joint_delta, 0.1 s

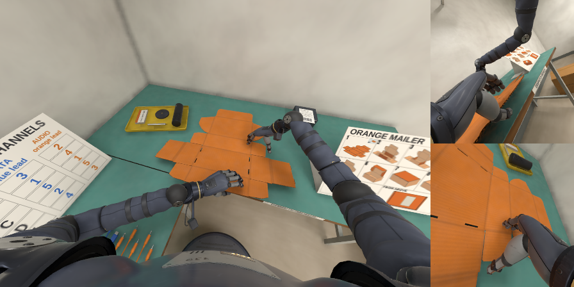R joints 44 28 -39 71 67 -74 -36, 593 -182 35, -14 -5 -99, 52 84 -12, 96, tips 15 -13 123, 21 104 125, 6 103 126, -12 107 122, -28 104 102. L joints 13 40 -63 120 41 -9 -8, 342 -51 75, 23 -64 -73, -33 66 -68, 50, tips 15 -14 125, 21 -79 125, 4 -79 125, -12 -80 122, -28 -82 109. Torso joints 726. Base. Head 5 52. Camera 126 7 630, 62 5 -78, 8 -100 0

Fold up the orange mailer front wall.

R489516502581506477521500t500500501i501502499m498502499r500500500l500500500 L563540404460531585474496t501495499i500502500m500500500r500502500l500501500 B500500500
